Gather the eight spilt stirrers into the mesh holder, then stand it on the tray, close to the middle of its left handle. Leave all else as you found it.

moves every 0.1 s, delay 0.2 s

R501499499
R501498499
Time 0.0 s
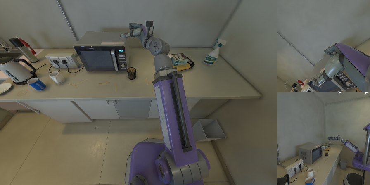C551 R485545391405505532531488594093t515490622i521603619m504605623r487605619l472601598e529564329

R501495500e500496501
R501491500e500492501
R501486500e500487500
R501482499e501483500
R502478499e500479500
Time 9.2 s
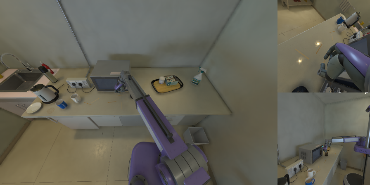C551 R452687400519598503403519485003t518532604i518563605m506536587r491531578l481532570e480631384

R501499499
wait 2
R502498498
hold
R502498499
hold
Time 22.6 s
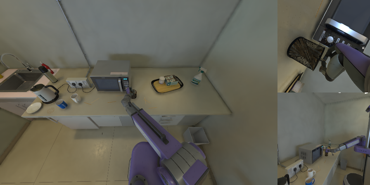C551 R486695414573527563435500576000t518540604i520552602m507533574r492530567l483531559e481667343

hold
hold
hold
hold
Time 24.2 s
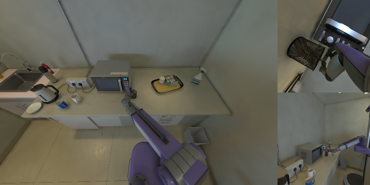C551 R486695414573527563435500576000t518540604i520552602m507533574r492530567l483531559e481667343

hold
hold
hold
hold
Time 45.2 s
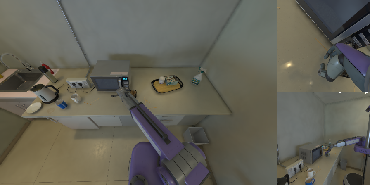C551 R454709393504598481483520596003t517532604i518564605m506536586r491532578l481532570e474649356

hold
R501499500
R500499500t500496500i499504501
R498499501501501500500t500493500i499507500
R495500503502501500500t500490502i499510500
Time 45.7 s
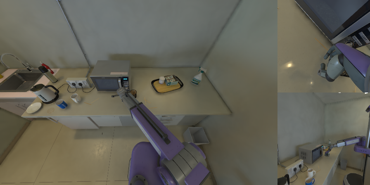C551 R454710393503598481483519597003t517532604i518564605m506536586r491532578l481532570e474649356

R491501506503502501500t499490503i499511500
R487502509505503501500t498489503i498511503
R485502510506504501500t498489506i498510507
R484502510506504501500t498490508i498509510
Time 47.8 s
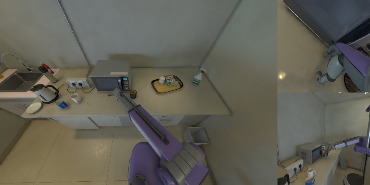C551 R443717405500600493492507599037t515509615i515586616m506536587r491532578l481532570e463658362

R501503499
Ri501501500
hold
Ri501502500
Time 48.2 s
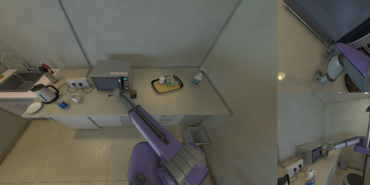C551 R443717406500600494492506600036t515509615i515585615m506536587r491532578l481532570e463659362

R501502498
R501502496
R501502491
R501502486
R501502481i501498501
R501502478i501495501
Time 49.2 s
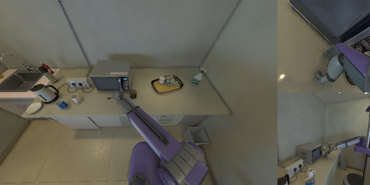C551 R443717397500600494492506600040t515509615i515592615m506536587r491532578l481532570e463658354

R501502482i501490501
R501502487i501491500
R501503492i501491500
hold
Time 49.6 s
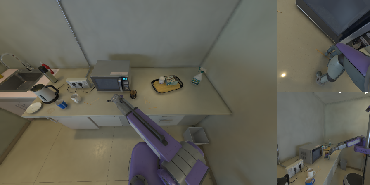C551 R443717389500600495492505600037t515509615i515587616m506536587r491532578l481532570e464658346

hold
hold
R504498499498500499500t500503495i500495495
R507493500496500499500t501508492i501493490
R514484503494500499500t502510492i501493491
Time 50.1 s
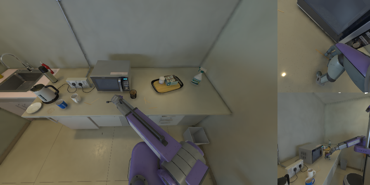C551 R443717388500600494492506600036t515509615i515585615m506536587r491532578l481532570e464658345

R521479506493500500500t502510493i502492494
R526481508493500500500t502510496i502491498
R526488509493500499500t501510498i501491499
R520495507494500499500t500510500i500495500
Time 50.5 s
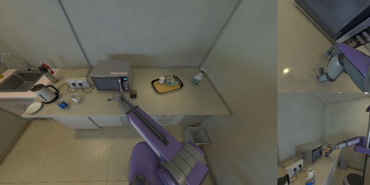C551 R449712389501599487492513599020t517521605i517574606m506536586r491532578l481532570e470651350

R513501504t500502500i500495500
R507502501i500495500
Rt501499499i501496499
Rt500502500
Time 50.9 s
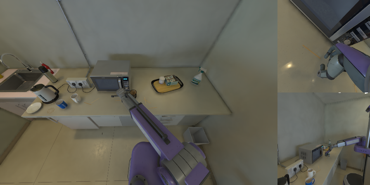C551 R456710392502598480492520598007t517529604i518567605m506536586r491532578l481532570e475649354

Rt500504500
Rt500501499i500498499r500499499l501500500
R499501501499501500500t500500499i500499500r500499500l501500501
R496505503t500500499
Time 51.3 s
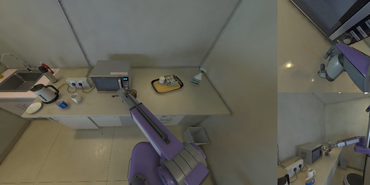C551 R456710392502598480492520598004t517531604i518564604m506536586r491532578l481532570e475650354

R492512506500501500500t500504499i500496499m500499498r500499497l501500499
R489518508t500502501i500500501m500500501r500500499l500501500
R489521508501501500500i500501500
R492519506m500501501l500500501
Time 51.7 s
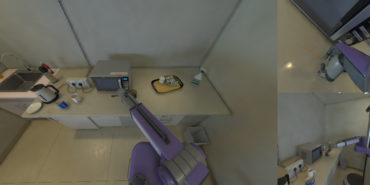C551 R454714393502598480494521598001t517532603i518561604m506536586r491531578l482532570e472654357

R496515503
R499509501
R500506499
Ri499504504
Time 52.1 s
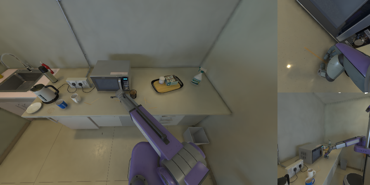C551 R451720396502598480494520598001t517532604i519561602m506536587r491531578l482532570e469659359

Ri498505505
Ri498506506
hold
Rt500502500i499504506
Rt500505500i500499503
Rt500505500i500498503
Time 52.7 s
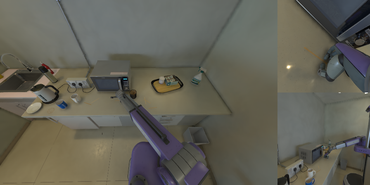C551 R450721396501598481494519598001t517532604i519560601m506536586r491531578l482532570e469659359

Rt500505500i500498502
Ri500498502
Ri500498502
Rt501503500i500498501
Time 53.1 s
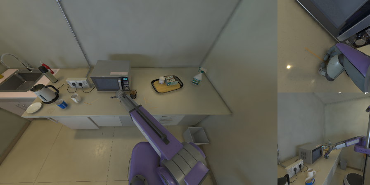C551 R450721396501598481494519598000t517537604i520556601m506536586r491531578l482532570e469659359

Rt501503500i500498501
R501503500t501504501
Rt501499501i500501502
Rt501502499i500499500m500499498r500499498l501500499
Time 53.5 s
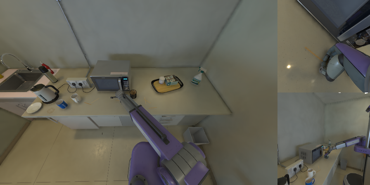C551 R450721396501598481494520598000t517539603i520553601m506536586r491531578l482532570e469659359

Rt501503499i500498499m500498496r500499496l502499496
R501502500m500498496
R501499500m500498496r500499496l502499496
R501495500m500498496r500499496l501499496
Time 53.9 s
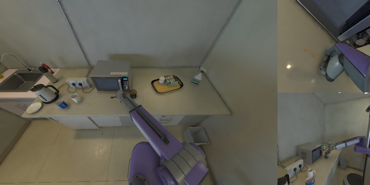C551 R450721396502598480494520598000t517539603i520552601m506535584r492531576l483531568e469659359

R501489500t501504499m500499496r500499496
R502483499t501504498i501498499m500499496r500499496l501500497
R502478499m500499496r500499496
R501477499i500498499m500499496r500499496
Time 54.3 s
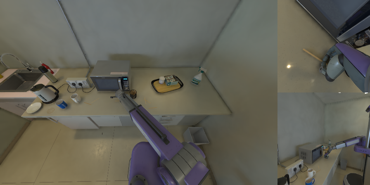C551 R450719396502598480494520598000t517539604i520552601m506533580r492530572l483530563e469657359

R500483500l500501499
hold
hold
hold
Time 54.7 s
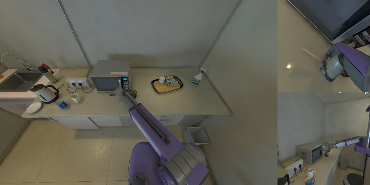C551 R451711396502598480494520598000t517539604i520552601m507532575r492529569l483531560e469651358

R503497496501499499500t500504497m500501499r500501498
R506494493503497496500
R510488489505495492500
R514483487507493488500
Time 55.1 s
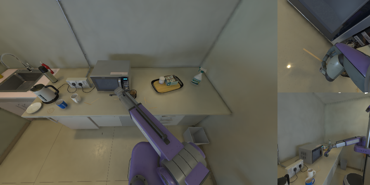C551 R451711395503598481494519598000t517539604i520552601m507533574r492529568l483531560e469650357

R517479487508491485500
R519476490509491484500
R520475495509490483500
R520475500509490483500
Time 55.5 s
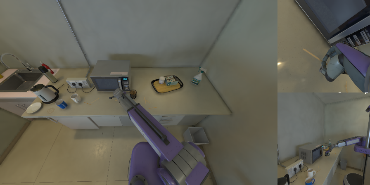C551 R456706391518598490488512598000t517539604i520552601m507533574r492529568l483531560e469647350

R520475505510490483500
R519475508510490484500
R519476510509490484500
R518477513509491483500
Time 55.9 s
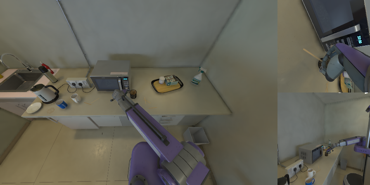C551 R465696392540591506476504597000t517539604i520552601m507533574r492529568l483531560e470642343

R518478515510491483500
R518479516510490483500
R518480517510490483500
R518481519510490483500
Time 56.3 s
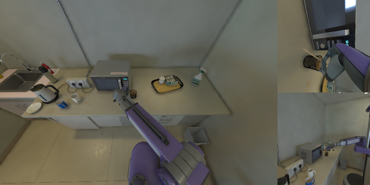C551 R473685398559576526462498593000t517539604i520552601m507533574r492529568l483531560e473640341

R518483520510490484500
R518485521509490484500
R519487522510490483500
R519491523510491484500t500505496i500499500r500500498
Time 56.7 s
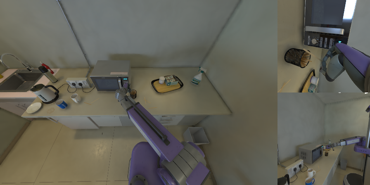C551 R480678406569560541451497587000t517539604i520552601m507533574r492529568l483531560e476641342

R517500520509491485500
R514509516507492487500
R508519507505494491500
R503525500503497495500
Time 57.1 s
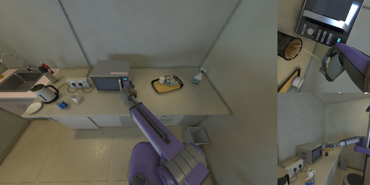C551 R487674415573537557439499579000t517539604i520552601m507533574r492529568l483531560e482646345

R499529496
R496530494
R496529493
R496526493
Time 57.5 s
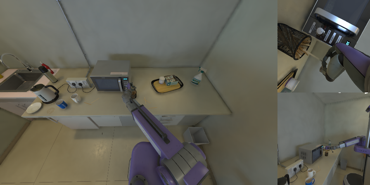C551 R488684417573528562435501576000t517540604i520553602m507533574r492529568l483531560e483660345

R497519495
R498512497
hold
hold
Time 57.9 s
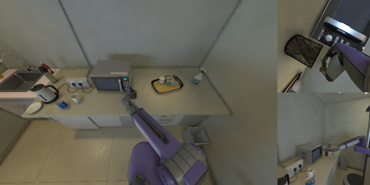C551 R486694414573528562435501576000t517540603i520553602m507533574r492529568l483531560e481667343

hold
hold
hold
hold
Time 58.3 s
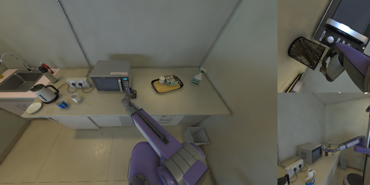C551 R486695414573528562435501576000t517540603i520553602m507533574r492529568l483531560e481667343

hold
hold
Rt500502498r500500499
Rt500501500i500499500r500500499l501500500
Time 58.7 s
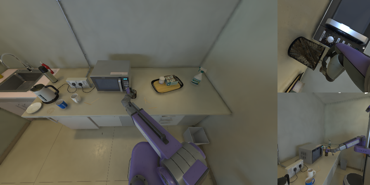C551 R486695414573528562435501576000t517540603i520553602m507533574r492529568l483531560e481667343

Rt500499500i500501500r499500500l500500499
Rr499500500l500500501
Rt500497500i499505501m500501503r500500503l500500502
Rt501494500i499508502m500502505r500501504l500500505
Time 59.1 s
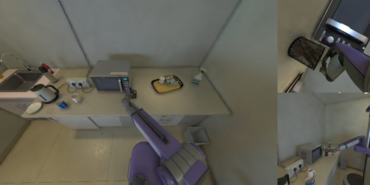C551 R486695414573528562435501576000t517539604i520553602m507533574r492529568l483531559e481667343

Rt501492500i499509502m500502509r500502505l500500504
Ri499507502r499502505l500500506
Rt500498501m500501506l500500505
Rm500501504r500501503l500500504
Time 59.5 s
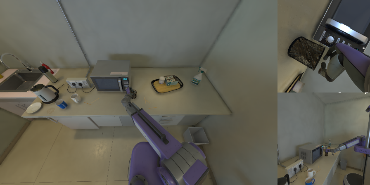C551 R486695414573528562435501576001t517533603i519561604m507535581r492530572l482531564e481667343

R501499498t500501500r500500502l500501502
R502497496498498501500m500501502r500500502l500501502
R504495492494496502500l500501502
R507492487489494503500l500501502
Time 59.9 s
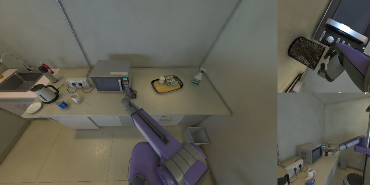C551 R486695414573528562435501576003t518532604i518564605m507536586r491531577l482531568e482666343

R510490483485492504500l500501502
R512489481483491504500
R514490481482490504500
R516492484482490505500
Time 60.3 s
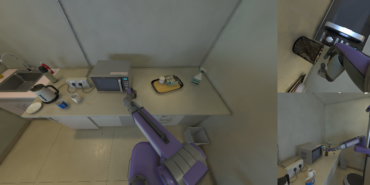C551 R489693409566541563428510569003t518532604i518564605m507537586r491532578l482532570e490655339

R518494488482490505500
R520498492482490505500
R522502495481489505500
R524505497481489505500
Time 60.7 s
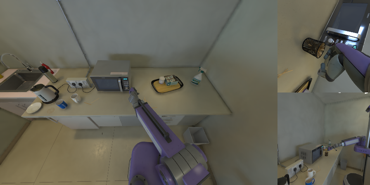C551 R494691403555560559419520555003t518532604i518564605m507537586r491532578l482532570e503645339

R523509500481489505500
R522510503482490505500
R520512506481490505500
R519512509481489505500
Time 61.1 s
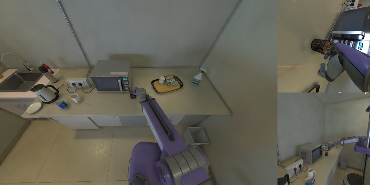C551 R502693402544575550411526538003t518532604i518564605m507537586r491532578l482532570e513641345

R519513511482489505500
R518513511482490504500
R518514511482490504500
R517514511481490504500
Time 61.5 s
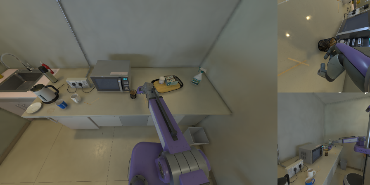C551 R510700405530589533405527515003t518532604i518564605m507537586r491532578l482532570e526642365

R517515510482490504500
R516515508483491504500
R514512505486493503500
R510508503490495502500
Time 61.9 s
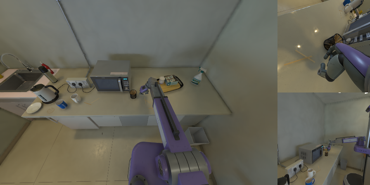C551 R516706408522597514403523496003t518532604i518564605m507537586r491532578l482532570e534647384

R505505501494497501500
hold
R501500499
hold
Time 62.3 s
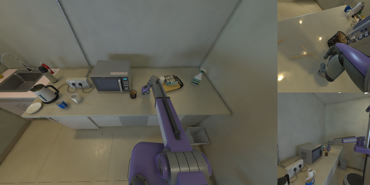C551 R519709409519598503403519487003t518532604i518564605m507537586r491532578l482532570e537649390

hold
R499504497
R498509494
R496517490
R494521488500501500500
